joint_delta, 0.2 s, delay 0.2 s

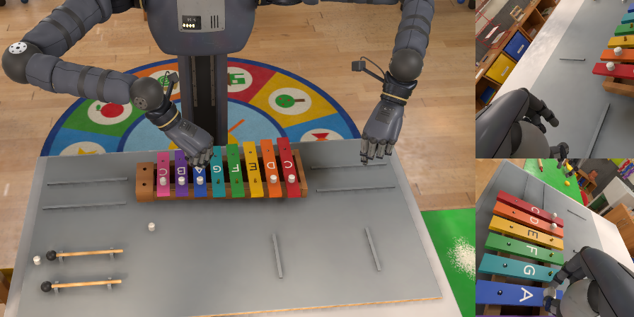R joints 83 38 -87 107 84 -54 2, 493 -25 108, -1 0 -100, 37 93 -1, 3, tips 15 34 124, 16 60 126, 7 45 63, -10 42 57, -22 42 51. L joints 107 79 -110 102 101 -50 -14, 521 375 140, 0 0 -100, -84 55 0, 14, tips 15 -27 124, 15 -68 126, 6 -43 74, -10 -40 66, -22 -39 59. Torso joints 633. Camera 1476 -10 1104, -70 6 -71, 7 100 1

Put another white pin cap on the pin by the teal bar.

R490413487442404507624497t501510497i501490497m500500500r500501499l501499500 L500500500501500500501500t500500500i500500500m500500500r500500500l500500499
